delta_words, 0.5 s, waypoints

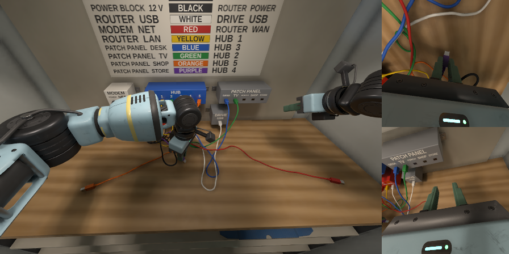R 350 251 397, -8 64 77, 100 1 9, 34. L -34 417 326, -10 99 5, -44 0 -90, 14. Base. Head 0 40. Camera 474, 0 64 76, 100 0 0

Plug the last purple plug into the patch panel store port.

R right 0 L right 12 up 9 near 2 tipnear 1 ccw 1 tipright 2 close 14 B500500500
